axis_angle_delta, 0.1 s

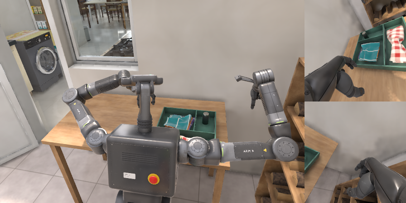R 452 -498 983, 0 0 -100, 97 -26 0, 39, tips 15 9 124, 15 84 126, 6 43 74, -10 41 66, -22 39 59. L 470 85 921, 1 -1 -100, -57 82 -1, 69, tips 15 -5 125, 23 -89 126, 6 -89 126, -10 -40 66, -22 -39 60. Base. Camera -551 -209 1605, 82 21 -53, 20 -98 -6

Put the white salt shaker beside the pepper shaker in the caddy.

right position: 0.0 0.0 0.0; rotation: -0.97 0.14 -0.20 0.1; gripper: 3.9; thumb: 0.0 0.1 0.0; index: 0.0 0.0 0.0; middle: 0.0 0.0 0.0; ring: 0.0 0.0 0.0; little: 0.1 0.0 0.0
left position: -1.1 4.3 -0.2; rotation: 0.60 0.79 -0.07 0.4; gripper: 7.0; thumb: 0.0 0.0 0.0; index: 0.0 0.0 0.0; middle: 0.0 0.0 0.0; ring: 0.0 0.0 0.0; little: 0.0 0.0 0.0
base: 0.0 0.0 0.0
